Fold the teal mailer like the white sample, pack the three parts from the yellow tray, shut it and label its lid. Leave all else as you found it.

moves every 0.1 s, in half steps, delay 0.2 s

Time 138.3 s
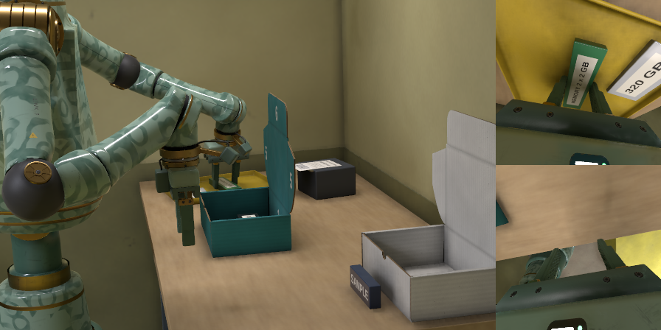C513 R467618594499600500519500402069e419581544 L477641782490597522407499463041e415561781

L500482500500500500497
L499464502
L498444504
L497434505
L497454505
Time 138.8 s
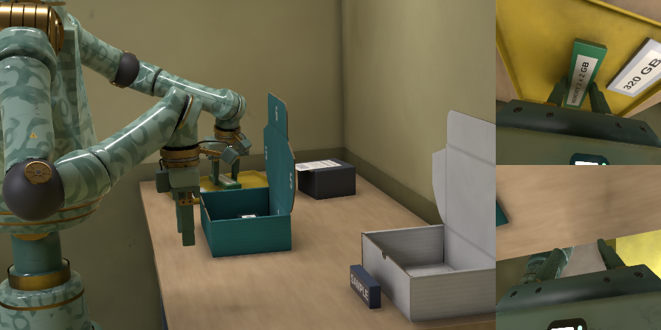C513 R467618594499600500519500402069e419581544 L477637782490597522407499463041e414559782

hold
hold
hold
L501498498
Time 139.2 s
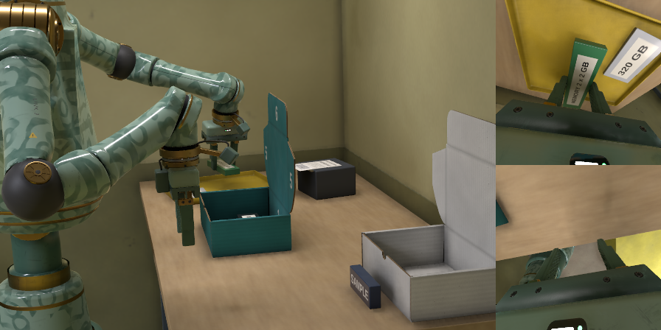C513 R467618594499600500519500402069e419581544 L476628783490597523407499463041e413555785

L501492494
L504460475500502500500
L508428450500504500500
L510430422500504500500
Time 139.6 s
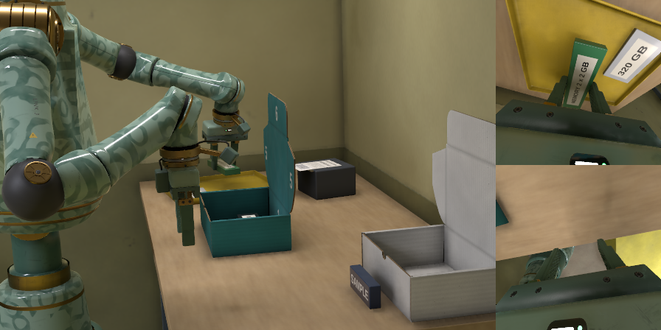C513 R467618594499600500519500402069e419581544 L476628783490597522407499463041e413555785

L510452401500506500500
L508474387499508502500
L508488378499508502500
L509496376500508500500
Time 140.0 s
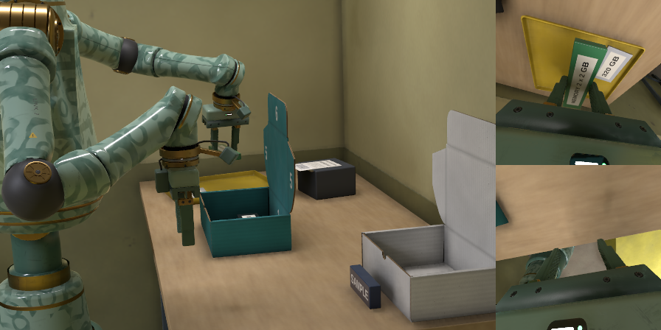C513 R467618594499600500519500402069e419581544 L478615768492597523406500467041e417552784

L508500373500510500500
L509500376498510499500
L512500375497508501500
L516498375499508502500
